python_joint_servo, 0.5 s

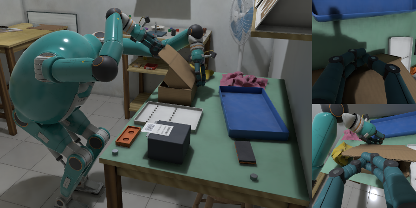R joints 128 48 -42 123 59 -102 171, 526 16 213, 77 34 -55, 28 -94 -18, 0, tips 0 -3 144, 12 3 146, -12 4 145. L joints 116 36 -33 60 75 -89 130, 713 11 66, 24 -49 -84, -10 -87 48, 0, tips 0 4 144, 12 -4 146, -12 -4 146. Torso joints 241. Base. Camera 895 -1217 548, -27 86 -43, 95 30 1
right.servo_j([2.228, 0.840, -0.739, 2.147, 1.034, -1.777, 2.980])
right.gripper.move(0.000)
right.move_thumb(0.000, -0.003, 0.144)
right.move_index(0.012, 0.003, 0.146)
right.move_middle(-0.012, 0.004, 0.145)
left.servo_j([2.021, 0.628, -0.583, 1.042, 1.307, -1.556, 2.277])
left.gripper.move(0.000)
left.move_thumb(0.000, 0.004, 0.144)
left.move_index(0.012, -0.004, 0.146)
left.move_middle(-0.012, -0.004, 0.146)
torso.move(0.241)
base.move(0.000, 0.000, 0.000)

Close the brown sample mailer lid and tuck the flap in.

right.servo_j([2.099, 0.792, -0.724, 2.266, 0.899, -1.834, 2.999])
right.move_thumb(0.000, 0.019, 0.131)
right.move_index(0.012, -0.015, 0.136)
right.move_middle(-0.012, -0.012, 0.136)
left.servo_j([2.018, 0.627, -0.583, 1.042, 1.305, -1.553, 2.276])
left.move_thumb(0.000, 0.002, 0.144)
